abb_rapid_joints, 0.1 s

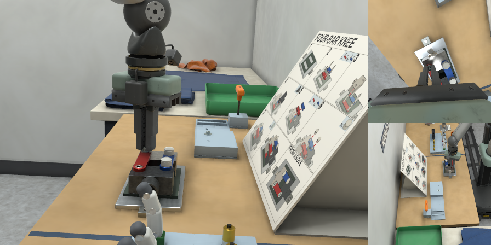R joints 64 18 0 118 0 43 138, 233 -385 67, 0 0 -100, -37 -93 0, 8. Torso joints 405. Camera -444 -470 282, 97 3 -25, 4 -100 4
MoveAbsJ [63.6,18.2,0.2,118.2,0.0,43.5,138.2], vmax, fine, tool0;
g_MoveTo 7.6;
Set_torso [405.2];

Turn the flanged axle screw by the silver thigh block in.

MoveAbsJ [63.6,18.3,0.2,118.3,0.0,43.3,138.2], vmax, fine, tool0;
g_MoveTo 22.6;
